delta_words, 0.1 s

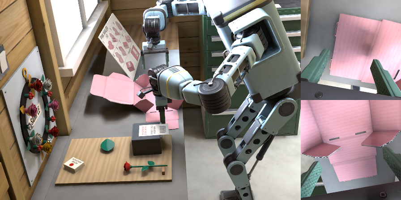R -39 794 1793, 0 100 0, -100 0 -3, 106. L -20 873 1425, 0 100 6, -3 -6 100, 72. Base. Camera 920, -4 48 87, 100 8 0

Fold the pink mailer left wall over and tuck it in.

R down 1 tipaway 0 L left 1 down 7 near 2 tipaway 0 B500500500
